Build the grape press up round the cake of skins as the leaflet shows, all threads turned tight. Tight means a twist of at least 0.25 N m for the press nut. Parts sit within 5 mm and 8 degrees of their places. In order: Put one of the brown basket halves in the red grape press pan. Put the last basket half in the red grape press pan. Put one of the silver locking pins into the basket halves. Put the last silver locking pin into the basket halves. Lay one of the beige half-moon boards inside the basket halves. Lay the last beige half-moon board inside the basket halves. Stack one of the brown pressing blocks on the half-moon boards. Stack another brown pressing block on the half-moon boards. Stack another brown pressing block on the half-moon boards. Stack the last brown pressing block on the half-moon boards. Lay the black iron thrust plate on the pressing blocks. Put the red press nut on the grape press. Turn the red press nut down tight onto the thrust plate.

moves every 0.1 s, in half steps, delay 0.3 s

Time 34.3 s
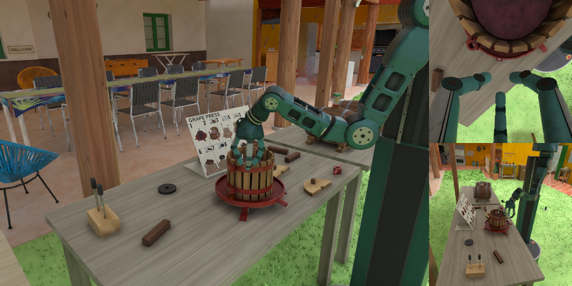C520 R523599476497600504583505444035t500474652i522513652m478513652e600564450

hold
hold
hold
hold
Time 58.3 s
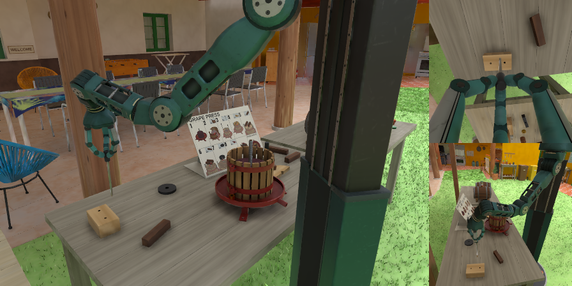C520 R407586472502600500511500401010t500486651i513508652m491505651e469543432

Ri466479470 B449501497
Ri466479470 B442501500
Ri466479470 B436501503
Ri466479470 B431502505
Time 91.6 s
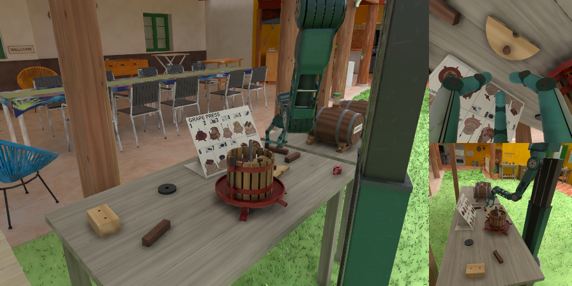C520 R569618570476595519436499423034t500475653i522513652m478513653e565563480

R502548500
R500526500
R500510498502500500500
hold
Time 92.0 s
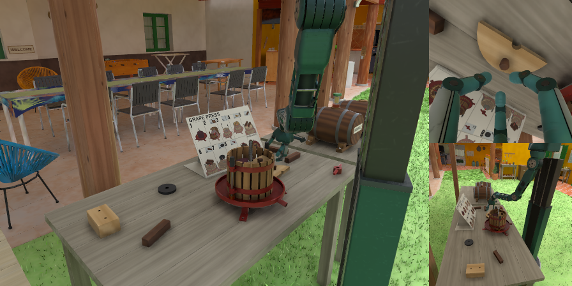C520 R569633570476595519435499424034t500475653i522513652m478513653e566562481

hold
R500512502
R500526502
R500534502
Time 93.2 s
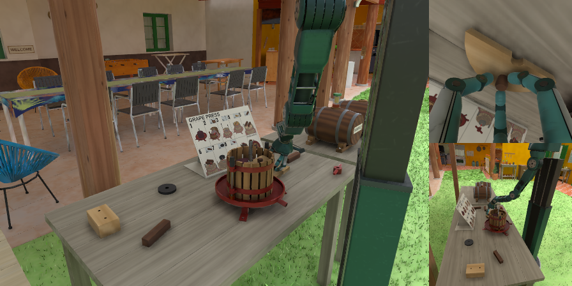C520 R569645570476595520435500424026t500479653i519511652m481511653e566560486

Rt500503500i501500500m501499499
Rt500511494i485492492m516491491
Rt500522487i472484481m529483479
Rt500529480i464479470m537479468
Rt500526483i467481474m534481472
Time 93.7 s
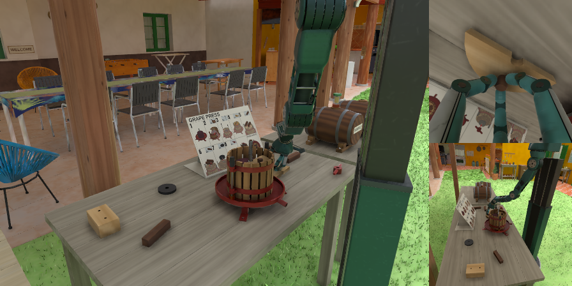C520 R569645570476595520435500424019t500484653i516509653m484509654e566560486

R498500500500502500500t500519489i474485482m527485481
Rt500520488i472484481m528484480
Rt500523486i469482477m532482476
R500496500t500519489i474485482m527485481
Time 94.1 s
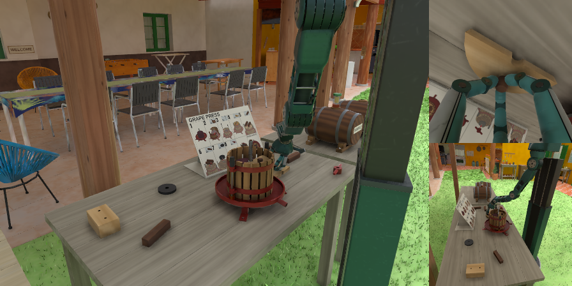C520 R569645570476595520435500424014t500487651i515509651m486508652e566560487

R500480500
R500458500
R498428498
R495406495
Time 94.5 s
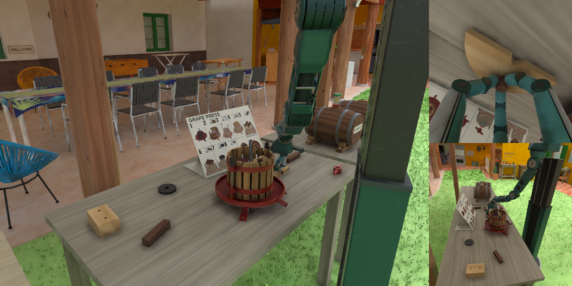C520 R569645570476595520435499424015t500487651i515509652m486508652e566560487

R487390492t500521487i470483479m530484478
R478384489t500524485i467482475m533482474
R467384485498502498500t500527483i465480471m536481471
R456390481i464480471m535481471
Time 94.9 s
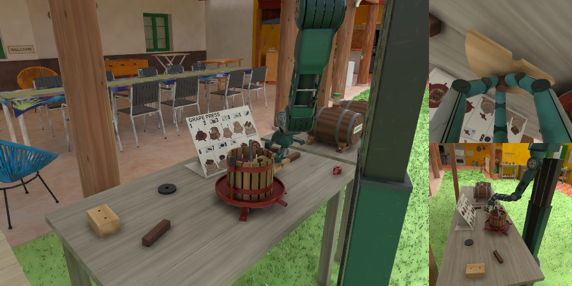C520 R569632570476595520435500424015t500487651i515509652m486508652e565563480

R441398473498502498500t500526483i464480471m535481471
R430408465496504499500i464480471m535481471
R417424459496504499500i464480471m535481472
R410436454496504499500i464480471m535481472
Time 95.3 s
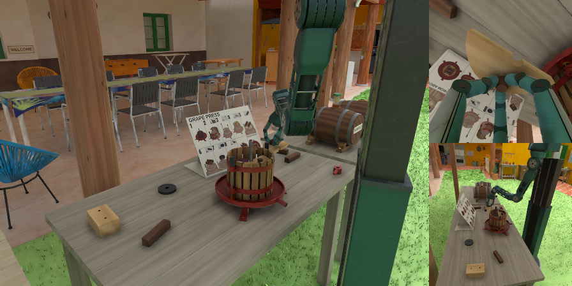C520 R563609567478595520434500425014t500487651i515509652m486508652e563564476

R406452442496504499500i464480471m535481472
R410462431495506497500i464480471m535481472
R416468418i464480471m535482472
R423470411496504499500i464480471m535482472
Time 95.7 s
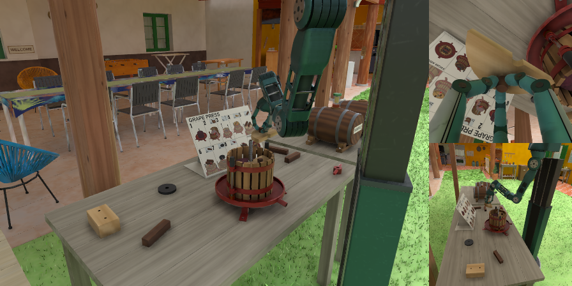C520 R547593558480596519432500427014t500487651i515509652m486508652e558564475

R434478401496504499500i464480471m535482472
R444490400496504499500i464480471m536482472
R458516413498504498500i464480471m536482472
R469538434i464480470m536482471
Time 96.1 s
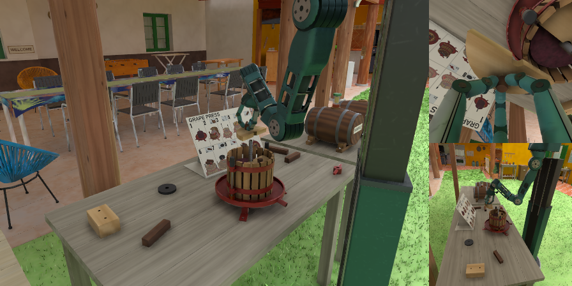C520 R530586542482597518430500429014t500487651i515509652m486508652e552565469

R484546462i464480470m536482472
R493540483498500500500i464480470m536482472
R497524496i464480470m536482472
R498510500i464480470m536482472
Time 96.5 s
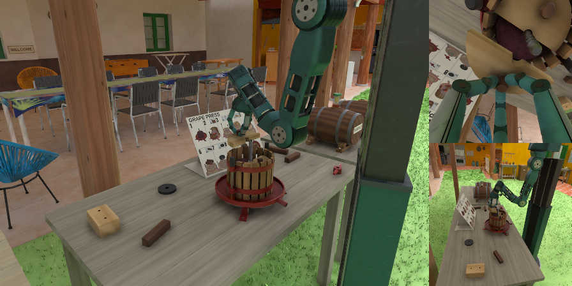C520 R521588525484597518428500431014t500487651i515509652m487508652e553567460

Ri464480470m536483472
Ri464480470m536483472
R502500500i464480470m536483472
R506500497498498500500i464480470m536483472
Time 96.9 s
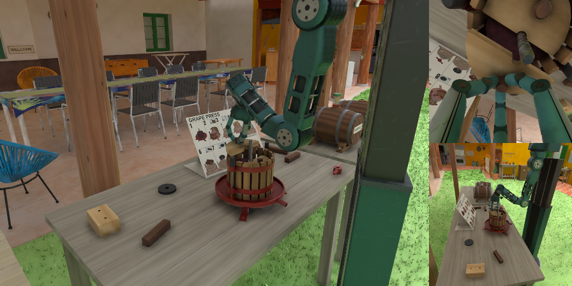C520 R520593523484597517428500431014t500487651i515509652m487508652e555568457

R509502494i464480470m536483472
R509504494498498498500i464480470m536483472
R509504494498498498500i464480470m536483472
R509504493498496500500i464480470m536483472
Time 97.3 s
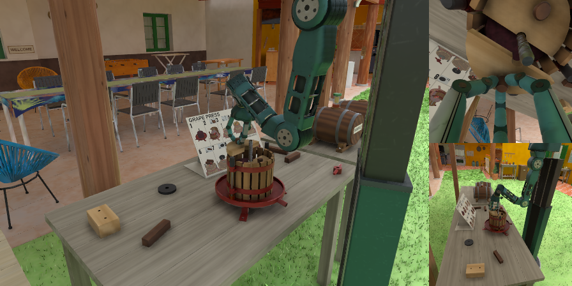C520 R520594522483597516428499430014t500487651i515509652m487508652e555568457

R509502493i464480470m536483472
R509504493498498500500t501526483i464480470m536483472
R507508495t501526483i463480470m536483472
R504510497498498500500t501526483i463480470m536484472
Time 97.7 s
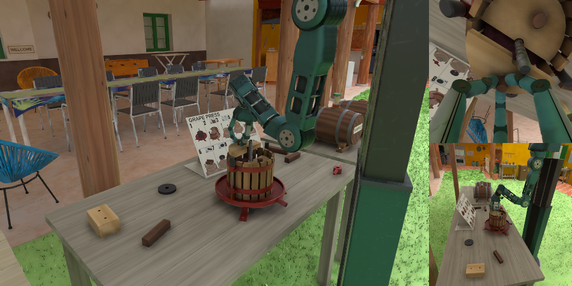C520 R522595521483598514430498429014t500487651i515509652m487508652e557568455

R502512500t501526483i463481470m536484472
R500512500t501526483i463480469m536484472
R500512500t501526483i463480469m536484472
R500510500t501526483i463480469m536484472
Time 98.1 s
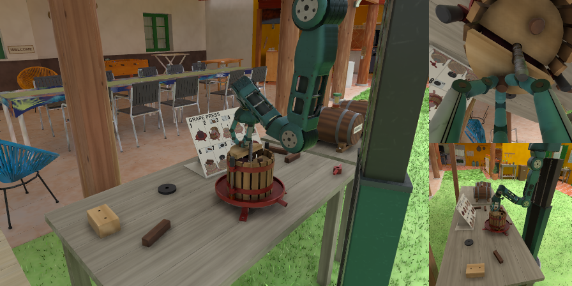C520 R523596520483598513430497428014t500487651i515509652m487508652e558568454

R502512500t501526483i463480469m536484472
R502512500t501525483i463480469m536484472
R500512498t501525483i463480469m536484472
R500510500t501525484i463480469m536484472
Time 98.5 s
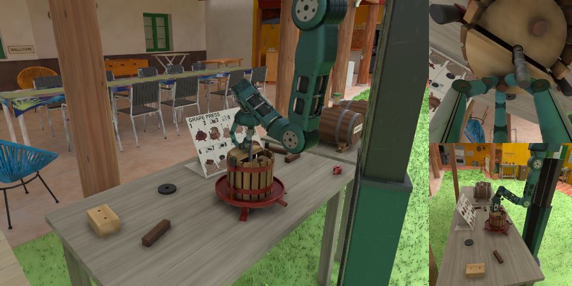C520 R523599520483598513430497428014t500487651i515509652m487508652e559568453

R500510500t501525484i463480469m536484472
R500510500t501525484i463480468m536484472
R500512500t501525484i463480468m536484472
R500512500t501525484i463480468m536484472
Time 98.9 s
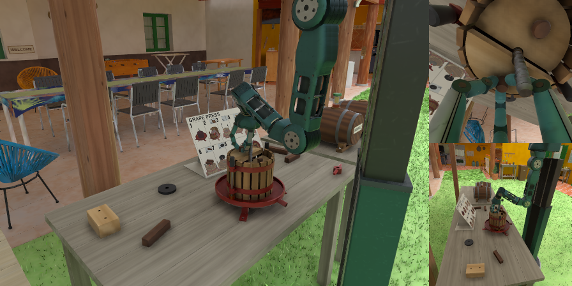C520 R524601520483598513430497428014t500487651i515509652m487508652e560569452

R500512500t501525484i463480468m536484472
R500512498t501525484i463480468m536484472
R500512498t501525484i462480468m536484472
R500510500t501525484i462480468m536485472
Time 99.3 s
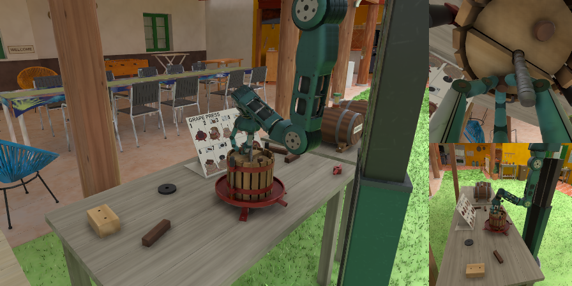C520 R524604520483598513430497428014t500487651i515509652m487508652e560569451

R500510500t501525484i462480467m536485472
R502510500t501525484i462480467m536485472
R502508500t501525484i462480467m536485472
Rt501525485i462480468m536485473
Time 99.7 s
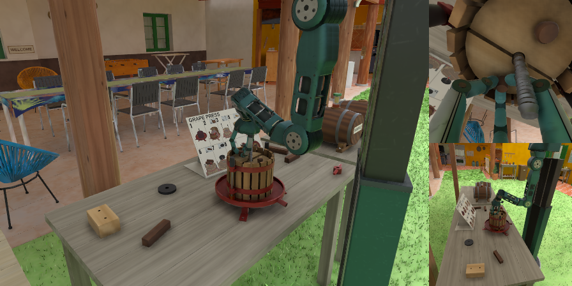C520 R523606520483598513430497428014t500487651i515509652m486508652e561569451

Rt501525484i463480468m536485472
Rt501525484i463480468m536485472
Rt501521487i466482474m531485478
Rt500509496i484492492m515494493
Rt500499500i500500501m500500501
R500500500t500499500i501500500m499500500
Rt500499499i501501499m499501499
Rt500499499i501501499m499501499
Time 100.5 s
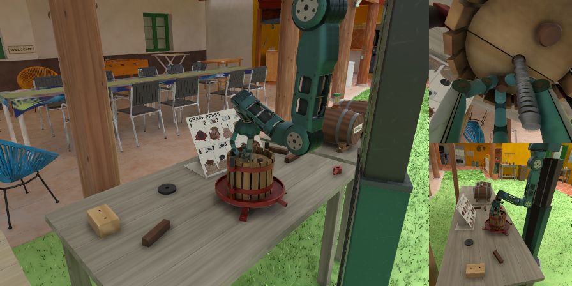C520 R524608520483598513430498428015t500487651i515509652m486508652e561569450

Rt500497499i503502499m497502499
Rt500497500
Rm498501500
Rt500498501
